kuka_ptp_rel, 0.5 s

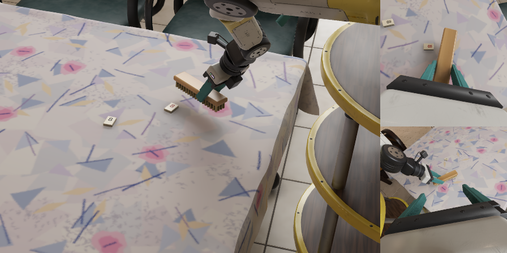R joints 61 48 2 112 62 46 19, 458 -405 769, 52 52 -68, 70 -72 -2, 110. L joints -7 94 37 90 40 -42 100, 579 -248 581, 44 -28 -85, -55 -84 0, 43. Camera 276 1169 1532, 19 -78 -59, -97 -26 3

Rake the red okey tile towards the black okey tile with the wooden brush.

L: PTP_REL {A1 1.89, A2 2.80, A3 -1.71, A4 -3.97, A5 -2.55, A6 3.22, A7 -0.73}
L: GRIP(33.4)
